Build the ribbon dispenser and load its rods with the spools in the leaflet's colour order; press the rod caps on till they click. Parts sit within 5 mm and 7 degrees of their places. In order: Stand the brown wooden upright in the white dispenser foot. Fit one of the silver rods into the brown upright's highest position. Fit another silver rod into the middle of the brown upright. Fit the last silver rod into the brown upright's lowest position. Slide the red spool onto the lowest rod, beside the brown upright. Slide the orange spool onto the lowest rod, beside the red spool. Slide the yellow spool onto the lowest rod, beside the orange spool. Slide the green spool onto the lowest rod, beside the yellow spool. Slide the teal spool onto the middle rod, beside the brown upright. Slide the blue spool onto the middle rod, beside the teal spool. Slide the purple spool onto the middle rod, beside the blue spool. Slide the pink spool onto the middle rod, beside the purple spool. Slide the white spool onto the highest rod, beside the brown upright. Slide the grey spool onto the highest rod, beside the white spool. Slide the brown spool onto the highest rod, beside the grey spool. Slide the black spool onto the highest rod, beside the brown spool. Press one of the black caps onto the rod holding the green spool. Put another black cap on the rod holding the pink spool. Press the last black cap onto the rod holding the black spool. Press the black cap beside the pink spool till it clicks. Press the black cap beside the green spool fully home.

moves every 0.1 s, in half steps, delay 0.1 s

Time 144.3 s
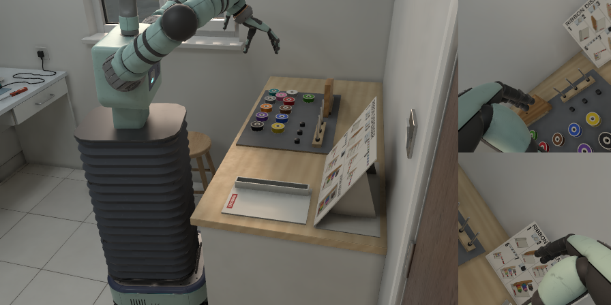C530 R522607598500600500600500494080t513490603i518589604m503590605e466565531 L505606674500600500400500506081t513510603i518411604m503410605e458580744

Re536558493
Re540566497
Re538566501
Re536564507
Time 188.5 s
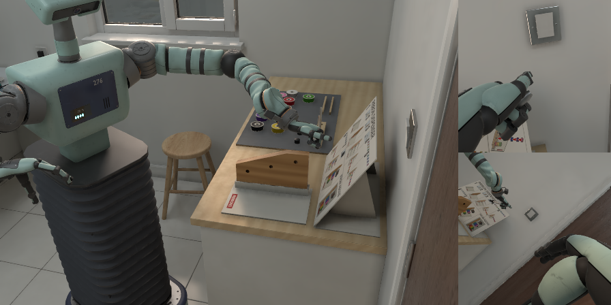C530 R397633447551586503586449504080t513490603i518589604m503590605e310562477 L552651501513575436403522507000t546416565i519461547m504462545e501619602

hold
hold
hold
hold
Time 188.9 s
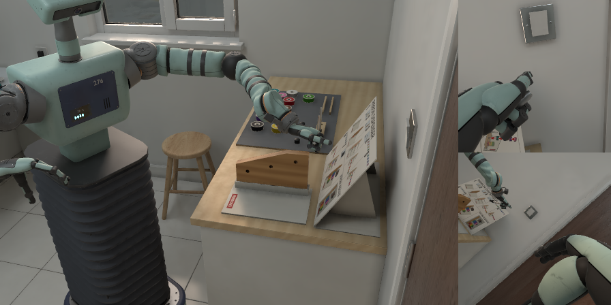C530 R396632447550587502587450503080t513490603i518589604m503590605e307562477 L552652498511575435403521508000t546416565i519461547m504462545e500619599

hold
hold
hold
hold
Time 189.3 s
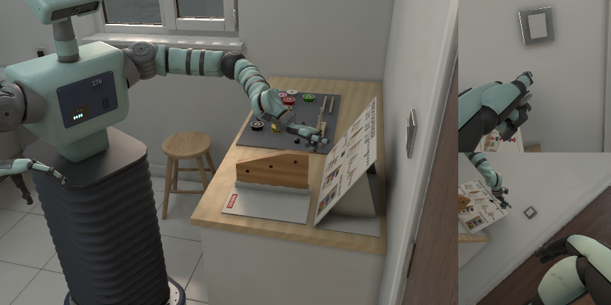C530 R395632446550586502586450503080t513490603i518589604m503590605e307562477 L550651498512575435403522508000t546416565i519461547m504462545e500619599

hold
L496522514510498498500
L491548524522494497500
L489566530528492495500
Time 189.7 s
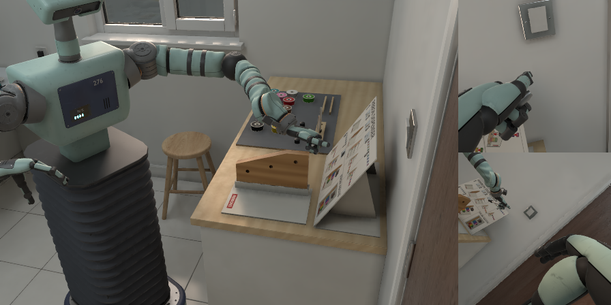C530 R395632446550587502587450503080t513490603i518589604m503590605e307562477 L551656500513579440403522508000t546416565i519461547m504462545e500619599

L489574534532492495500
L489580536534492495500
L489580534536490493500e495520480
L489578536536490493500e495518474
